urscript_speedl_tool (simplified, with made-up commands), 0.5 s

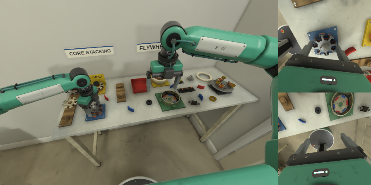R 100 310 356, 0 100 0, 99 0 13, 110. L -253 481 375, 0 100 0, 18 0 98, 83. Base. Camera 1323, 0 69 72, 100 0 0

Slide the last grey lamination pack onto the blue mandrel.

right: speedl(in_tool([0.000, 0.000, 0.000, 0.00, 0.00, 0.00]), a=5)
right: rq_move(0)
left: speedl(in_tool([-0.001, 0.000, -0.003, 0.00, 0.00, 0.00]), a=5)
left: rq_move(30)
set_base([0.000, 0.000, 0.000])
